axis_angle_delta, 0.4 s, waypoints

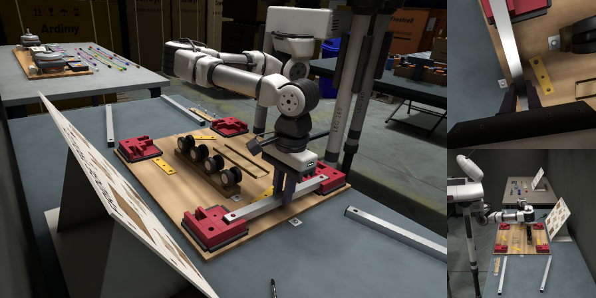R 608 211 33, 0 0 -100, -27 -96 0, 19. Base. Camera 1132 445 420, -71 -55 -45, -63 78 5

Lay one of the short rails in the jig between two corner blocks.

position: 0.0 0.0 -0.7; gripper: 0.0
base: 0.0 0.0 0.0
